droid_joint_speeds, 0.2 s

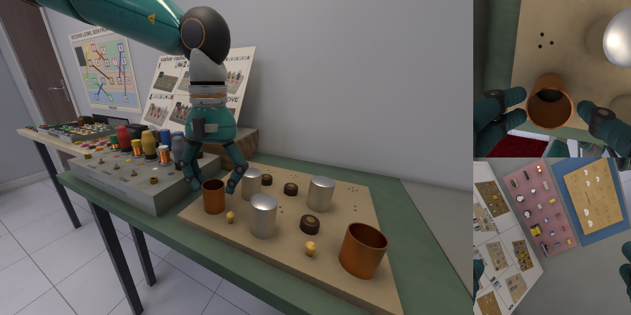R joints -26 111 70 116 -58 106 132, 297 -365 334, 0 1 -100, 0 100 1, 126, tips 0 -75 146, 12 74 147, -12 74 147. L joints 72 93 -75 133 -97 70 -2, 328 316 58, 1 0 -100, 48 -88 0, 47, tips 0 32 145, 12 -32 146, -12 -32 146. Torso joints 466. Base. Head 49 23. Camera 169 70 235, 61 69 -39, 75 -66 0

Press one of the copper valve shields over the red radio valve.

[0.00, 0.00, 0.00, 0.00, 0.00, 0.00, 0.00, 0.00, 0.000, 0.000, 0.000, 0.000, 0.000, 0.000, 0.000, 0.000, 0.000, -0.05, -0.05, -0.03, -0.03, -0.08, -0.04, 0.04, 0.80, 0.000, -0.038, -0.009, 0.000, 0.026, -0.005, 0.000, 0.029, -0.006, 0.000, 0.000, 0.000, 0.00, 0.00, 0.00]
